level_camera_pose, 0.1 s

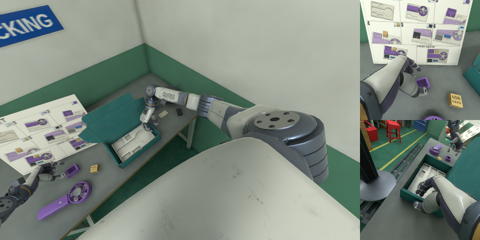R -161 655 380, 22 95 -21, -69 0 -72, 20, tips 15 29 124, 24 64 126, 7 64 125, -10 41 62, -21 39 57. L -578 648 144, 43 79 45, 72 0 -69, 34, tips 15 -13 125, 15 -80 126, 6 -44 74, -10 -40 66, -21 -39 60. Base. Camera 1517, 0 83 56, 100 0 0
R460664345522595479431500428020t500500500i500500500m500500500r500500500l500500500 L356662286543579545572500431034t500500500i500500500m500500500r500500500l500500500 B500500500

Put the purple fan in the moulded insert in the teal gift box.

R460657345522595479431500428020r500500502l500500501
